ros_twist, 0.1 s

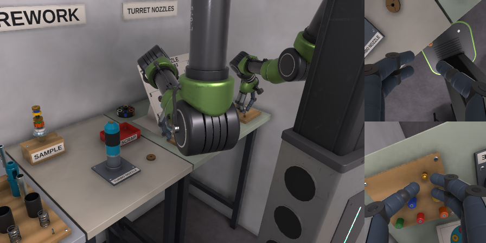R 524 -390 55, 0 0 -100, -4 100 0, 14, tips 0 -16 145, 12 15 146, -12 15 147. L 325 101 149, 0 0 -100, -50 -87 0, 30, tips 0 24 145, 12 -23 147, -12 -23 147. Base. Camera -340 521 602, 74 -49 -46, -52 -85 6

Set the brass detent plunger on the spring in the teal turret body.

right_twist: {linear: {x: -0.001, y: -0.005, z: -0.063}, angular: {x: 0.00, y: 0.00, z: 0.00}}
right_gripper: {position: 0.015}
right_thumb: {thumb_x: 0.000, thumb_y: 0.000, thumb_z: 0.000}
right_index: {index_x: 0.000, index_y: 0.000, index_z: 0.000}
right_middle: {middle_x: 0.000, middle_y: 0.000, middle_z: 0.000}
left_twist: {linear: {x: 0.000, y: 0.000, z: 0.000}, angular: {x: 0.00, y: 0.00, z: 0.00}}
left_gripper: {position: 0.030}
left_thumb: {thumb_x: 0.000, thumb_y: 0.000, thumb_z: 0.000}
left_index: {index_x: 0.000, index_y: 0.000, index_z: 0.000}
left_middle: {middle_x: 0.000, middle_y: 0.000, middle_z: 0.000}
cmd_vel: {linear: {x: 0.000, y: 0.000}, angular: {z: 0.00}}
